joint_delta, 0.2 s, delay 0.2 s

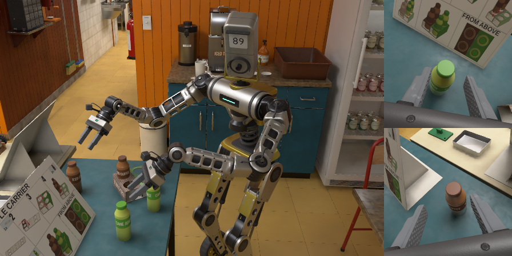R joints 49 28 -17 83 -147 74 6, 663 -289 1015, 76 10 -65, 13 -99 -1, 65. L joints 66 26 -57 76 -131 57 18, 675 99 993, 69 -33 -64, -43 -90 0, 50. Torso joints 409. Base. Camera 1194 1021 1744, -58 -68 -44, -76 65 1

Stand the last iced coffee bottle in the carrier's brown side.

R523472483408469438493500 L500500500500501499499500 B500500500
